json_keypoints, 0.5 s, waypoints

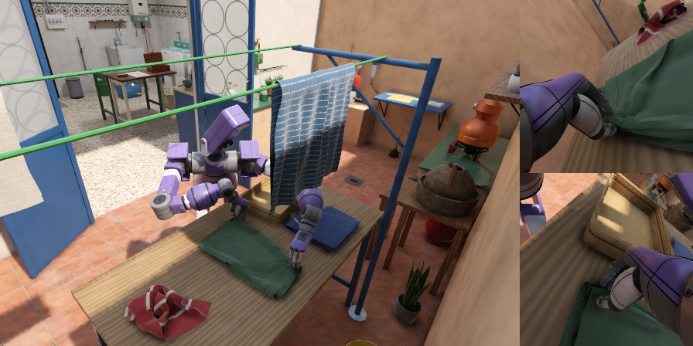R 322 102 37, 8 -11 -99, -56 82 -14, 18, tips 15 30 125, 21 63 125, 4 64 125, -12 64 122. L 663 311 38, 24 -16 -96, -80 52 -29, 20, tips 15 -30 125, 21 -64 125, 4 -64 125, -13 -65 122. Base. Camera 1542 7 995, -85 14 -50, 14 99 4
{"right": {"points": [312.2, 115.1, 155.5, 332.6, 86.5, 39.2, 311.3, 117.7, 34.0], "thumb": [15.1, 30.3, 124.6], "index": [21.3, 63.3, 125.2], "middle": [4.0, 63.6, 125.2], "ring": [-12.5, 63.7, 121.5]}, "left": {"points": [633.9, 330.4, 153.0, 647.0, 321.6, 32.4, 678.7, 300.9, 43.9], "thumb": [15.2, -29.5, 124.8], "index": [21.0, -64.1, 125.4], "middle": [4.2, -64.1, 125.2], "ring": [-13.0, -64.8, 122.1]}, "base": [0.0, 0.0, 0.000]}

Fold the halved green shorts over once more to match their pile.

{"right": {"points": [303.7, 126.4, 180.5, 326.5, 94.4, 64.7, 300.5, 132.4, 58.4], "thumb": [15.0, 26.6, 124.6], "index": [21.3, 67.1, 125.2], "middle": [4.0, 66.9, 125.2], "ring": [-12.5, 67.6, 121.5]}, "left": {"points": [616.3, 348.1, 178.0, 625.3, 342.0, 56.0, 665.1, 315.9, 70.3], "thumb": [15.0, -24.5, 124.8], "index": [21.1, -69.1, 125.4], "middle": [4.2, -69.2, 125.2], "ring": [-13.0, -69.8, 121.6]}, "base": [0.0, 0.2, 0.000]}
